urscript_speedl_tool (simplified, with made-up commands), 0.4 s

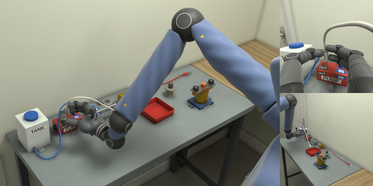R -245 937 1227, -79 -6 61, 60 6 80, 7, tips 0 -18 159, 15 7 161, -15 16 161. Base. Camera 1072, 3 56 82, 100 -6 0

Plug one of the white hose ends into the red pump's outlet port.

speedl(in_tool([-0.013, -0.019, 0.101, -0.05, -0.20, -0.10]), a=5)
rq_move(255)
set_thumb([0.000, 0.002, -0.002])
set_index([0.000, -0.002, -0.002])
set_middle([0.000, 0.000, 0.000])
set_base([0.000, 0.000, 0.000])
